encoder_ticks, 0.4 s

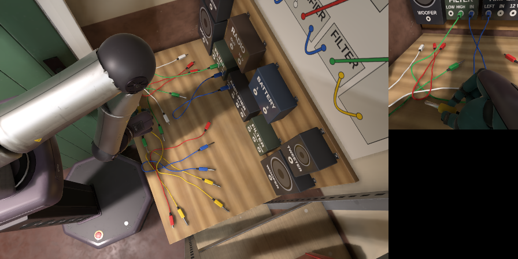R joints -4 76 -2 128 -28 -75 43, 378 141 51, 4 64 -77, 100 -6 0, 1, tips 18 36 125, 16 58 126, 7 45 63, -10 43 56, -22 42 51. Torso joints 839. Base. Camera 404 -233 892, 15 27 -95, 92 -38 4
2000,2913,2021,3509,1726,1200,2533,1,18,36,125,16,58,126,7,45,63,-10,43,56,-22,42,51,839,0,0,2048

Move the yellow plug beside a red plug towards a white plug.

1989,2981,2029,3436,1735,1208,2530,0,18,39,124,17,54,125,6,45,63,-10,43,56,-22,42,51,839,0,0,2048
